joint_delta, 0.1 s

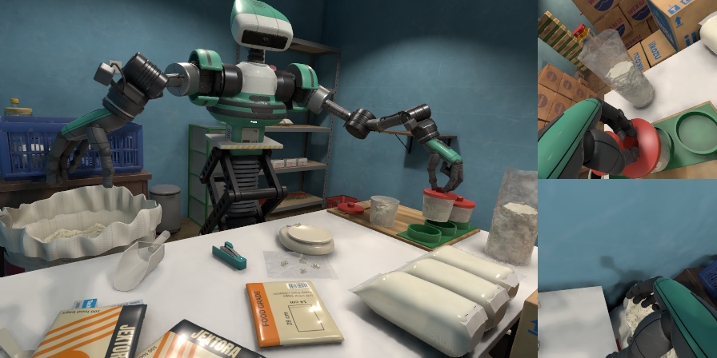R joints 82 52 -69 52 41 -101 120, 554 -589 932, 15 -9 -98, -53 -85 -1, 85, tips 15 -3 124, 21 97 126, 4 97 126, -13 98 122, -27 94 107. L joints 62 35 -44 72 31 -74 44, 675 299 890, -1 0 -100, -93 -36 1, 13, tips 15 -34 125, 23 -60 125, 5 -63 126, -10 -43 56, -22 -42 51. Torso joints 246. Base. Camera 1207 -572 1083, -85 49 -22, 48 87 7

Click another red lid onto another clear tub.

R499502500503501499501501t500500501i500500500m500500500r500500500l500503499 L523473497439493526480488t502474490i498512495m500514494r500500500l501501501 B500500500
